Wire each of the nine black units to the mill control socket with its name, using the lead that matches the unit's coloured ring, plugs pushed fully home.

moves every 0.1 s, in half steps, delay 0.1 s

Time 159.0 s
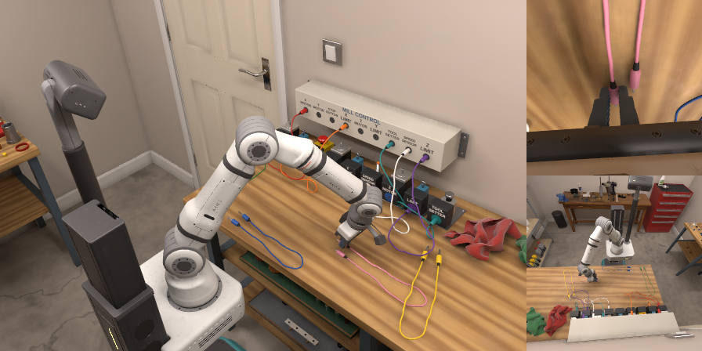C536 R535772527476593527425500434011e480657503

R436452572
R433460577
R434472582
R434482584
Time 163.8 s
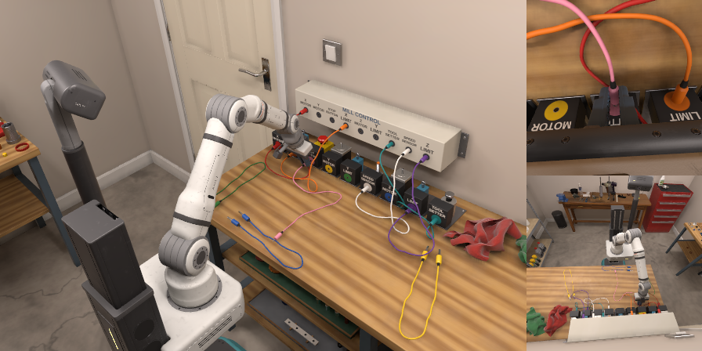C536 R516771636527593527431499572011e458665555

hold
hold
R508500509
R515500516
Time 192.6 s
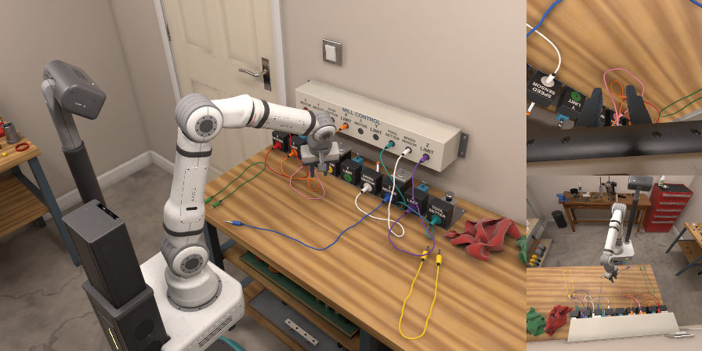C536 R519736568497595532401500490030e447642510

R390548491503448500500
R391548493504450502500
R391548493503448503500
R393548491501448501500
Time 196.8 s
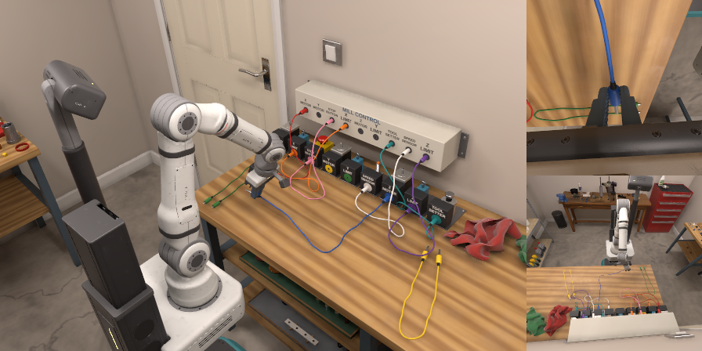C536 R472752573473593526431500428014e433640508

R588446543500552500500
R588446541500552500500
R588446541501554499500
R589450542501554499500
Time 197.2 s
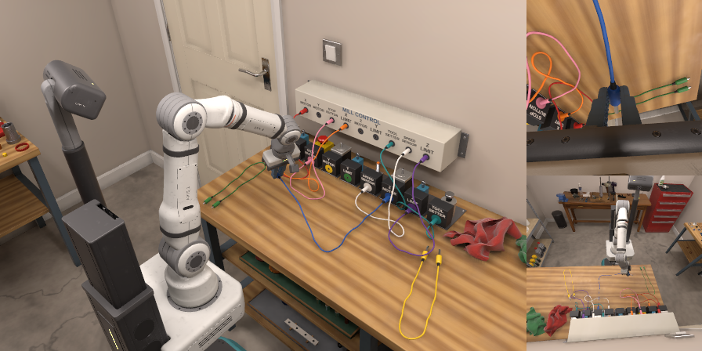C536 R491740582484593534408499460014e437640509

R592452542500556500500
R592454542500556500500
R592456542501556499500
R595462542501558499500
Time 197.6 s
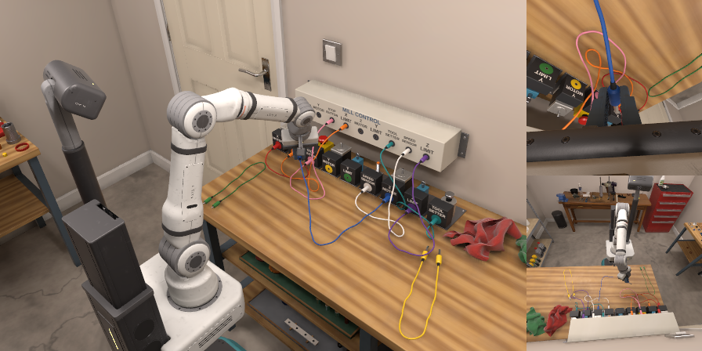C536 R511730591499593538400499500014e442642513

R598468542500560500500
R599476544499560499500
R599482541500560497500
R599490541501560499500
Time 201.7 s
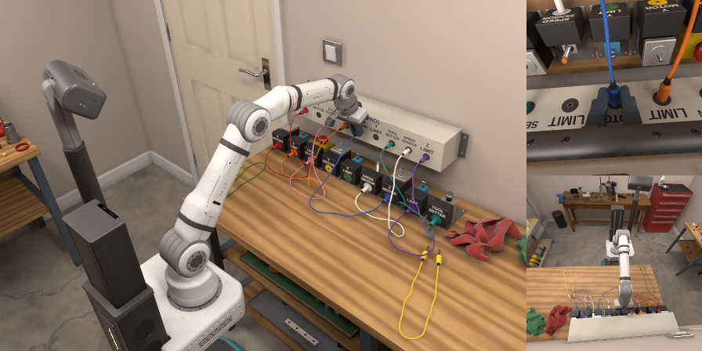C536 R561731618529592527431500572020e473665542

R499500499
hold
hold
hold
R488482490
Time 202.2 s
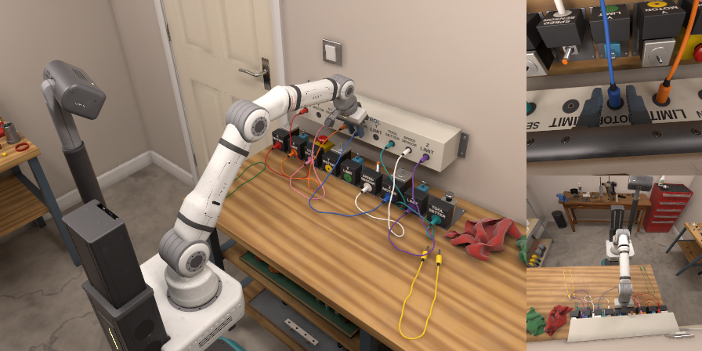C536 R560731618529592527431500572030e473665541

R475466477
R455458455
R439466442499498501500
R421480437499490501500
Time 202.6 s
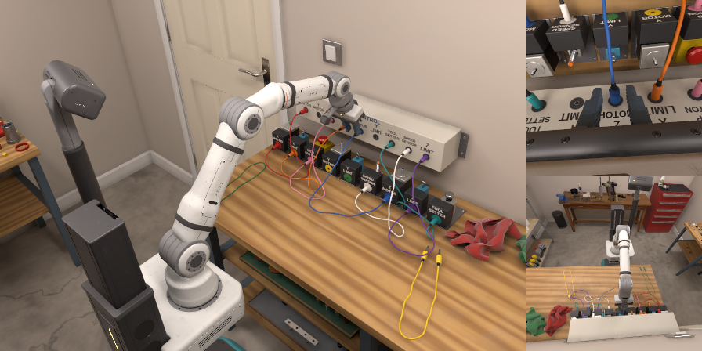C536 R555726613529592528431500572030e468659536

R412494442500478500500
R412504462500460500500
R416504484499444501500
R419506496499438501500
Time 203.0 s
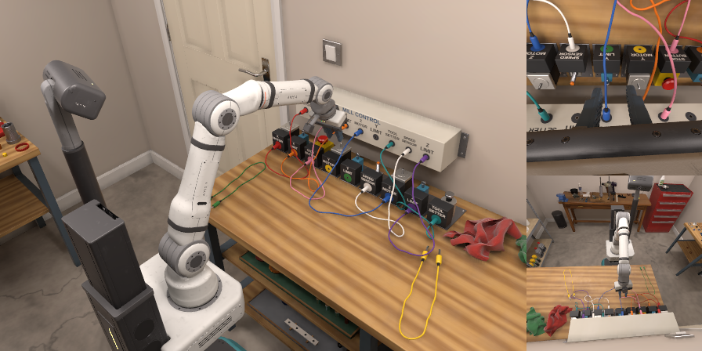C536 R537723601524592532420501560030e454648524

R419506499500436503500
R421510498500436503500
R422512496499436501500
R421516495500438500500
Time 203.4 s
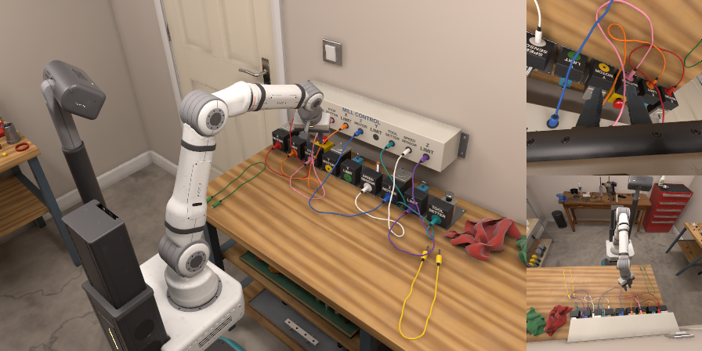C536 R520725601507592538402500517030e448645520

R421520495500438500500
R421524495500436500500
R421528495499436501500
R422528491500438500500
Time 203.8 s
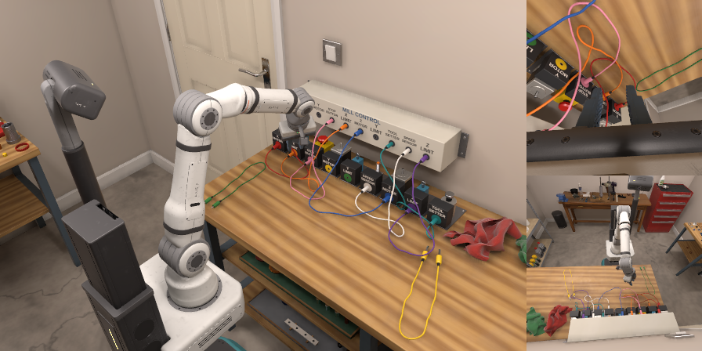C536 R503729600489592537404500471030e445643518

R422530491500438500500
R422532491500436500500
R424536492499436501500
R425538491499438501500
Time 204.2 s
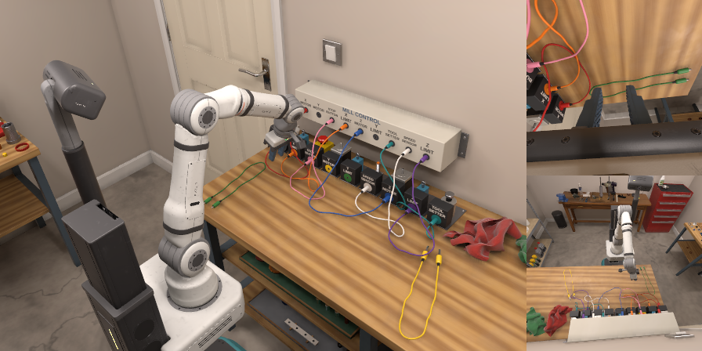C536 R486736598474593528428501431030e443643520

R425538491500438500500
R425538488500438500500
R425540488500438500500
R427540489500438500500
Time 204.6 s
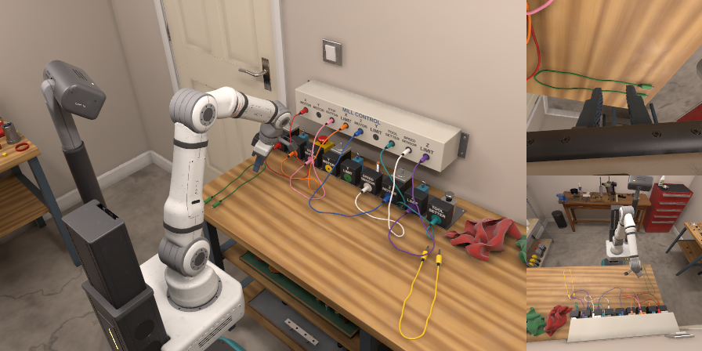C536 R470744596465593513466500406030e442644523

R427540489500438500500
R428540488500438500500
R430540490500438500500
R430540490500438500500
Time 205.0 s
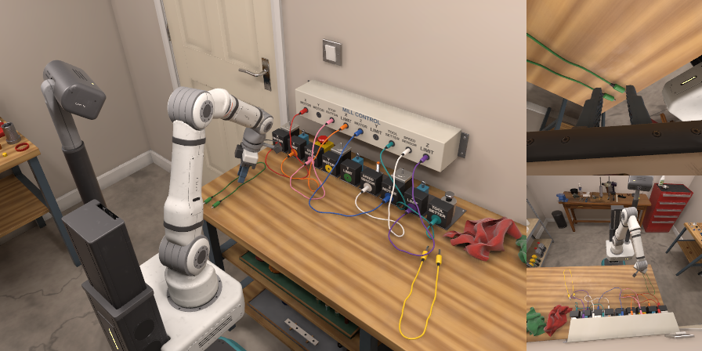C536 R454753594463593495512500401030e439645529

R431540488500438500500
R435538490501440501500
R441534493501446501500
R453526494500458500500
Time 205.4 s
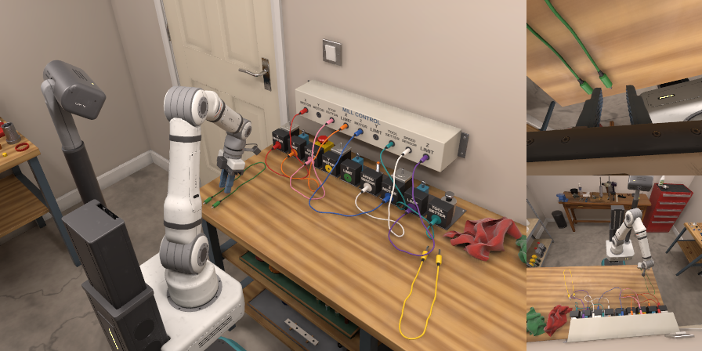C536 R440762591469593479556500417030e435647536

R468518495500472500500
R486508497500486500500
R496502498
hold
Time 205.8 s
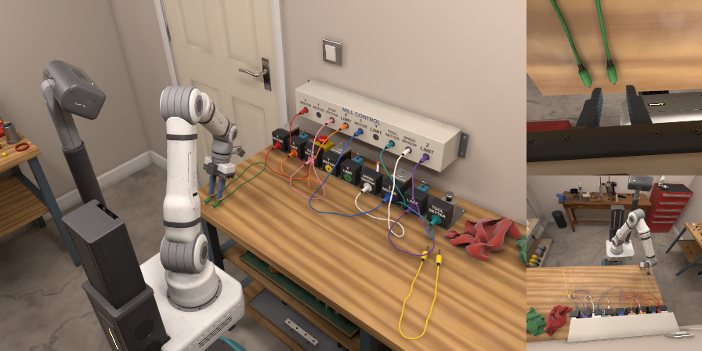C536 R432766590475593473573500432030e431648539

R500500500
R500502500
R500514503500496500500
R500526503500490500500
R499534501500490500500
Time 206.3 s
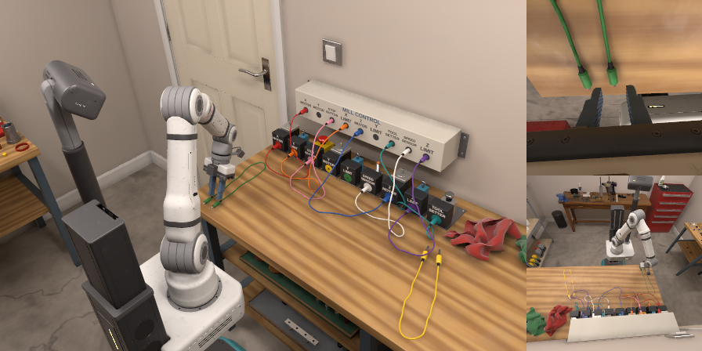C536 R432768591476593472575500434030e431649540

R497534500
R500532500500498500500
R500524500
R500514500
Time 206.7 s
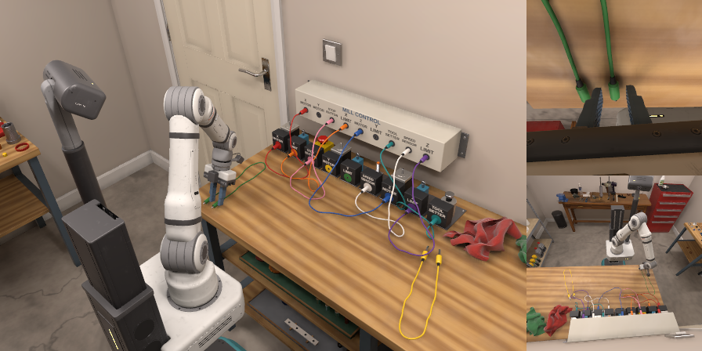C536 R432775591477593471577499436030e432652545

hold
hold
R500498500501500501470
hold
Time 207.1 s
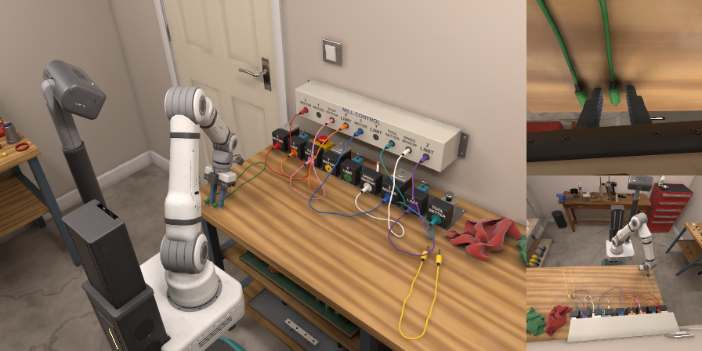C536 R432776591477593471577500436030e432652547

R500500500500500500500
R500500500
hold
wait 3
R501476499
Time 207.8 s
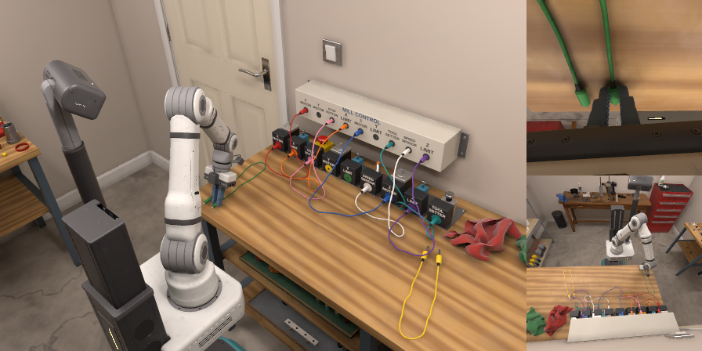C536 R432776591476593471577500436012e432652547

R506452500500504500500
R521434499500520500500
R540430501500536500500
R557442502500548500500
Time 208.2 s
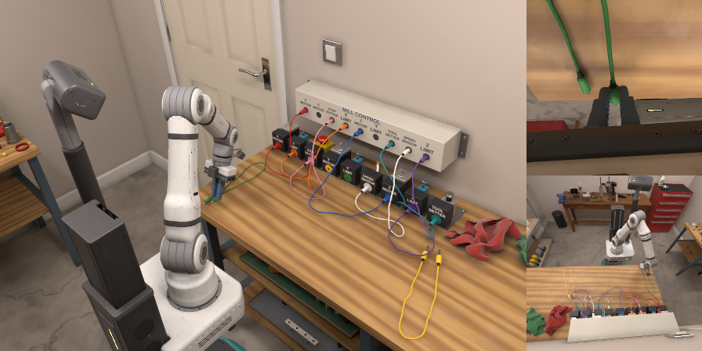C536 R434768591475593473573500432012e432649541

R564456500499556501500
R568464502499560501500
R569464503500560500500
R569466503499560499500
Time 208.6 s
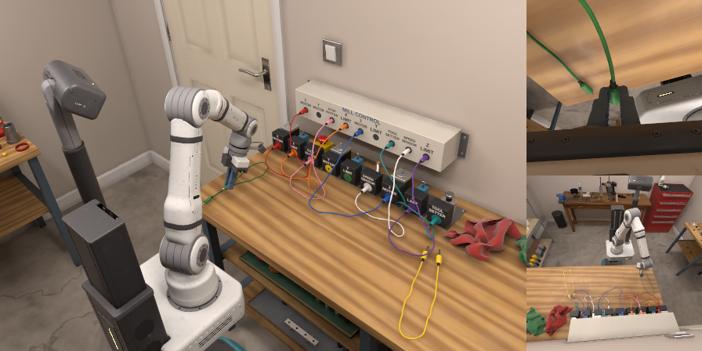C536 R447757591465593485541500409012e437646532

R571466505499560499500
R571464505500560500500
R571464505500560500500
R572466503500560500500
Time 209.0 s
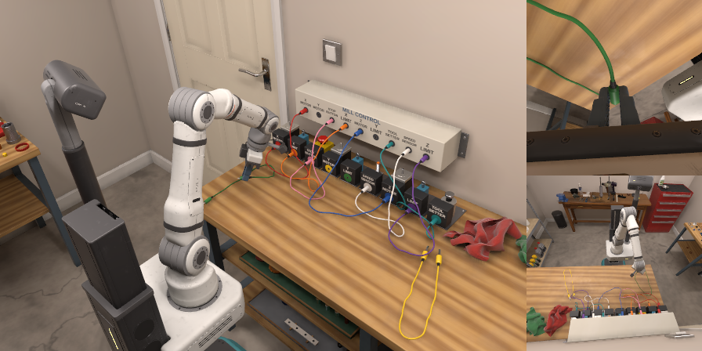C536 R462749592462593501497500400012e441645526

R572466503500560500500
R574466502500560500500
R575466503500560500500
R575468503500560500500
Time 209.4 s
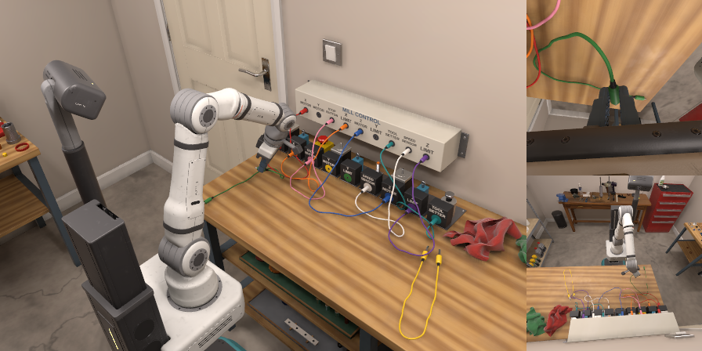C536 R478742593466592518453500412012e443644521

R574468502500560500500
R574468502500560500500
R575470501500560500500
R578472501500560500500
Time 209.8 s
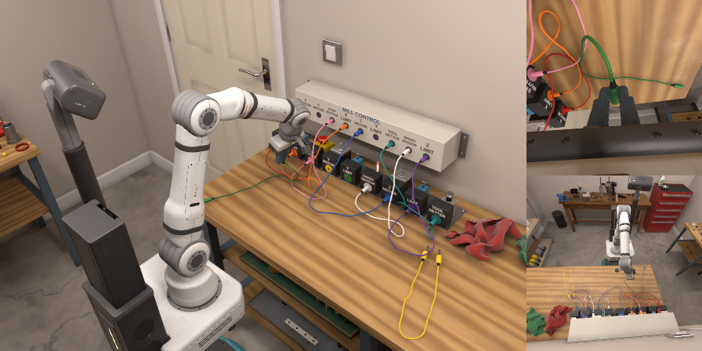C536 R494735593477592531419500441012e444643517

R578474501499560499500
R578478501499560499500
R576480499500560500500
R578482498500560500500
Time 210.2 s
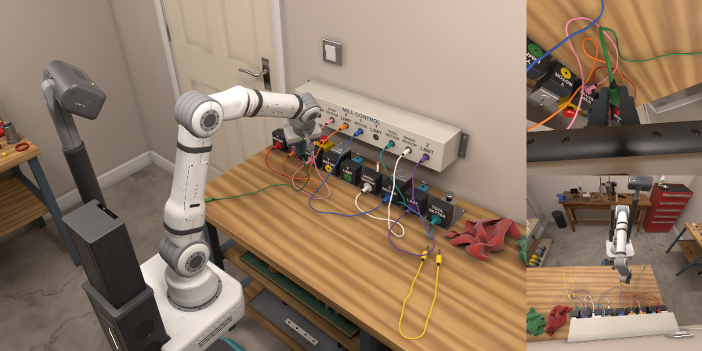C536 R511729593493592538402500482012e446643516

R578484498499560499500
R576486496500562497500
R576490496501562499500
R578496495500560500500
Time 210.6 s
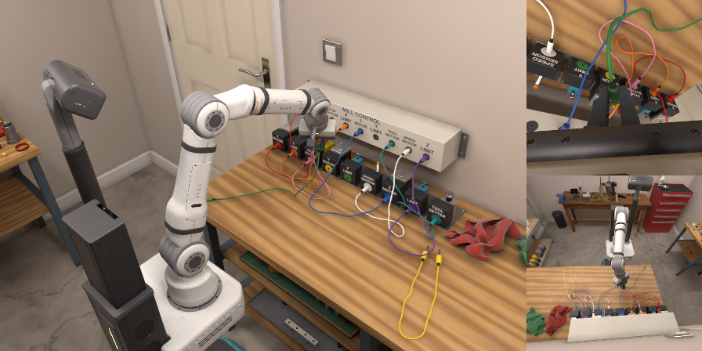C536 R528726593510592538403500526012e449645517

R575510495500560500500
R567542495499552499500
R553574494499542499500
R531596498500526500500
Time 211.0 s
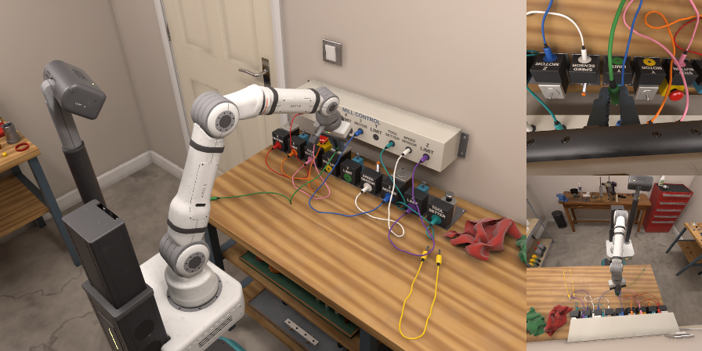C536 R543729591525592530423500564012e456648522

R511604500
R501606499501502499500
R501604501
R507592507
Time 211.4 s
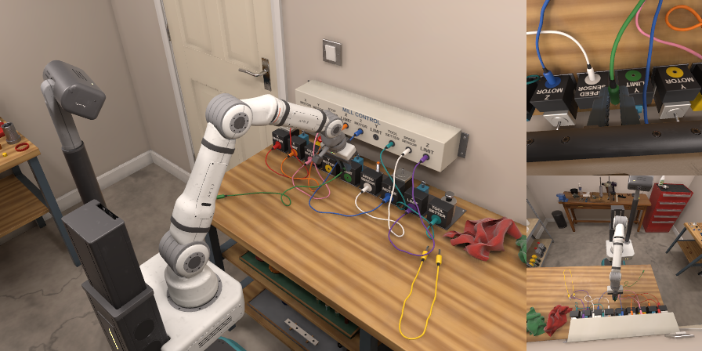C536 R547751591528592528431500572012e464653527

R514576515
R519560520
R518544525
R499526531
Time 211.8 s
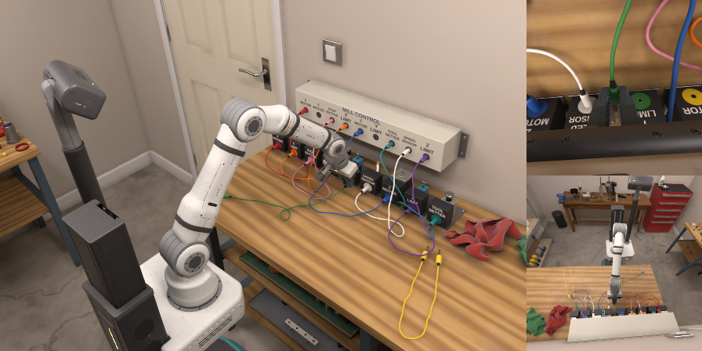C536 R550768594528592528431500572012e472660533

R479510536
R469500535
R472500529
R483500516
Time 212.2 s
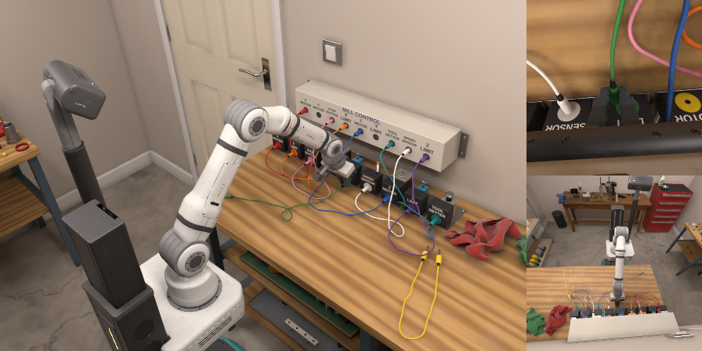C536 R547772601529592528431500572012e472662538

hold
hold
hold
R505500506
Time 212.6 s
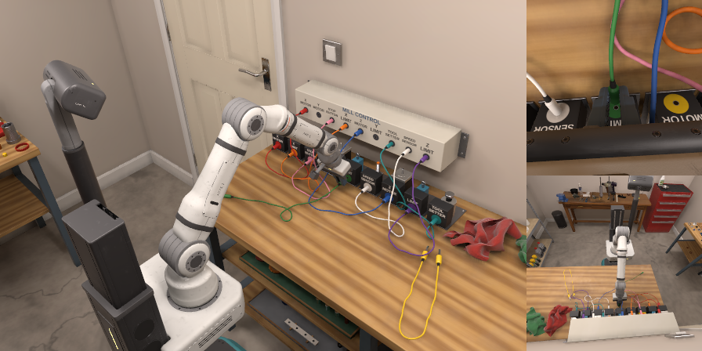C536 R545772603528592528431500572012e471662539

R512498510499502499500
R515500513
R511500512
R510498510
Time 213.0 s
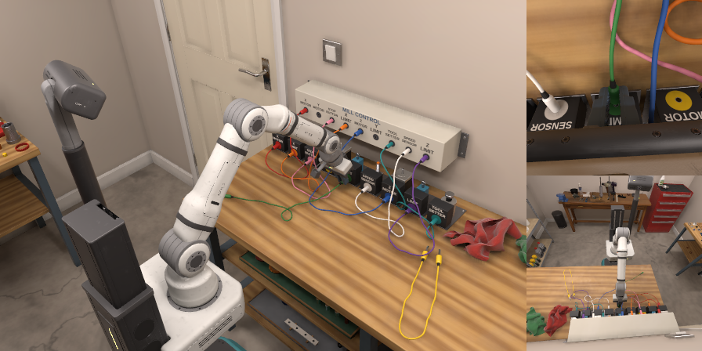C536 R547772605529592527431500573012e472663540

hold
hold
hold
R511502509
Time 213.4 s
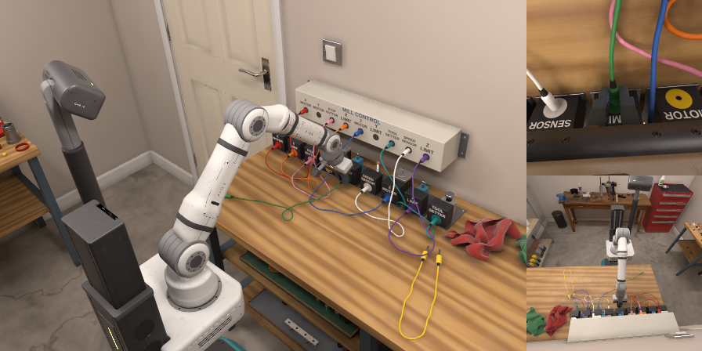C536 R547771605529592526431501573012e472664540

R515502513
R519502518
R519502518
hold
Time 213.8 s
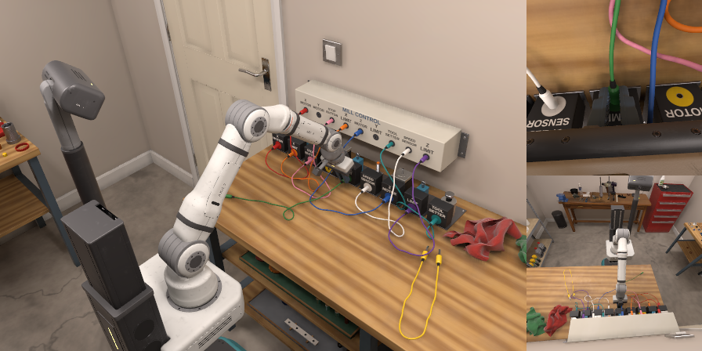C536 R548771606528593526431500573012e473665541

hold
hold
R512502510
R508502506
R503502500
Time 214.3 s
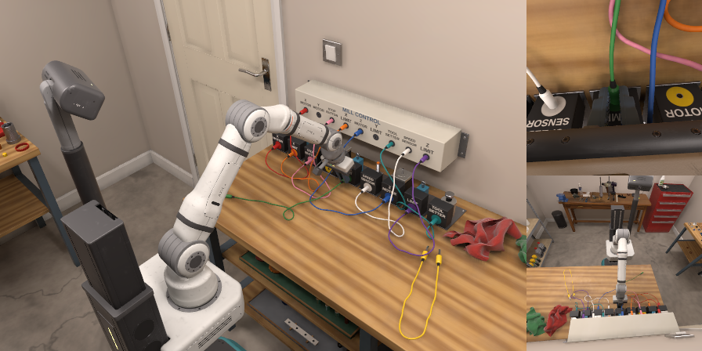C536 R548771606528593526431500573012e473665541

R497502497
R497500497501500499500
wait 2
R497500497500500500518
hold
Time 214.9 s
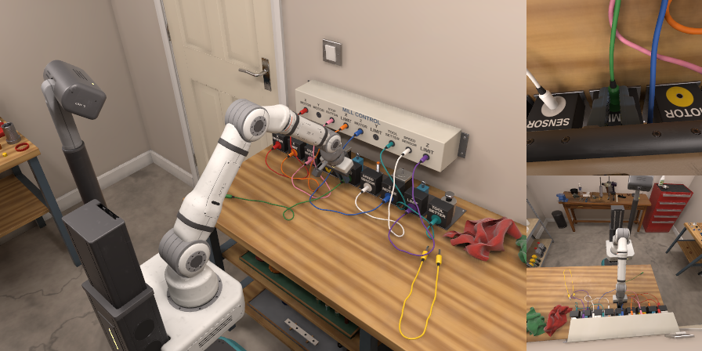C536 R548771606529592527431500573012e472664540

hold
hold
hold
hold
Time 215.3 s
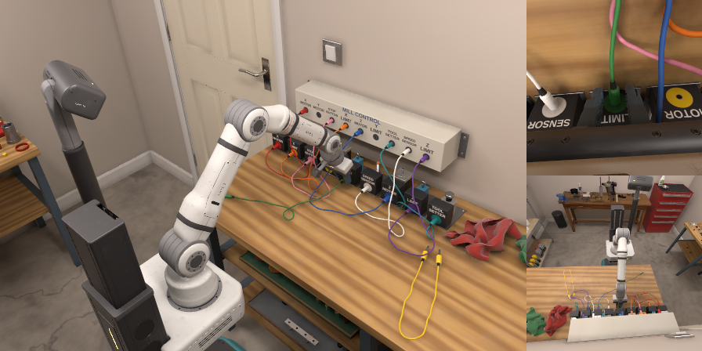C536 R548771606529592527431500573030e472664540

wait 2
R490480490
R479456478
R477426475
R481408482
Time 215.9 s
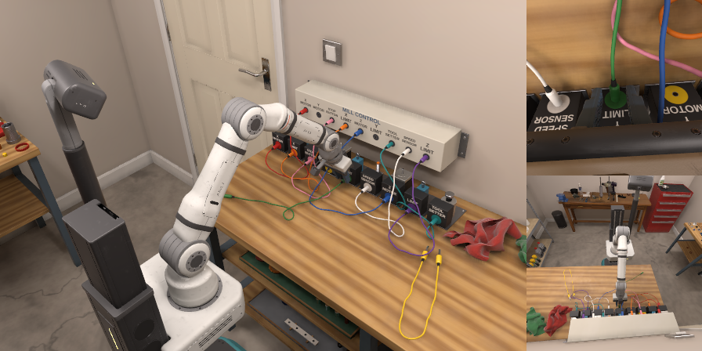C536 R546767604529592527431500573030e470661538

R489394491
R494386497
R497384500499498501500
R489390500499492501500
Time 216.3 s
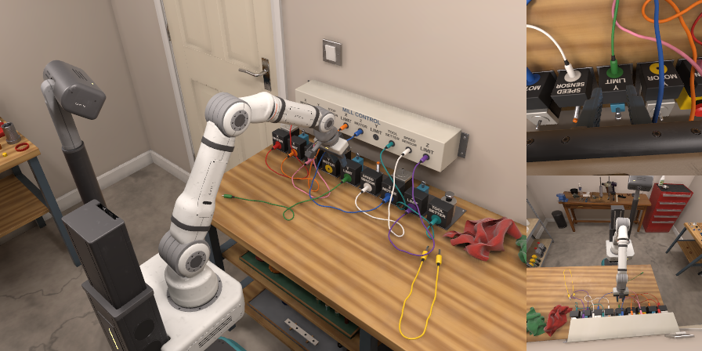C536 R543745601529592527431500573030e461653530

R459406503500476500500
R426428504500458500500
R404464503499444501500
R395496503500438503500
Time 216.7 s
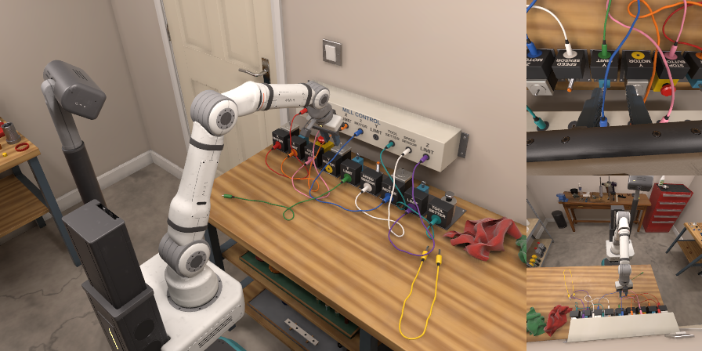C536 R535725602524592531420501560030e452647524

R390516503500434503500
R387526503500434500500
R388536501500434500500
R388542501499434501500
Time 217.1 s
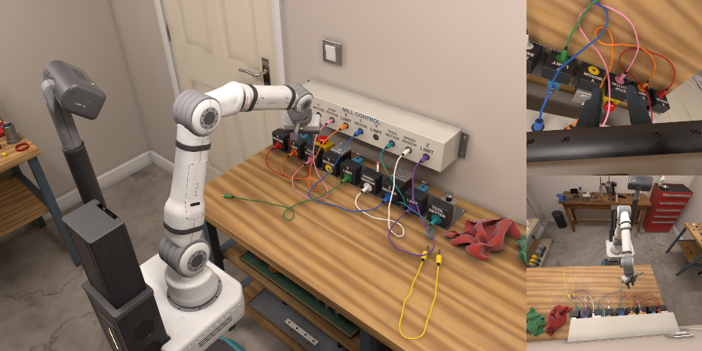C536 R512727602507592538401501517030e444643518

R390544500500434503500
R388546498500436503500
R390546497500436500500
R390546497500434500500
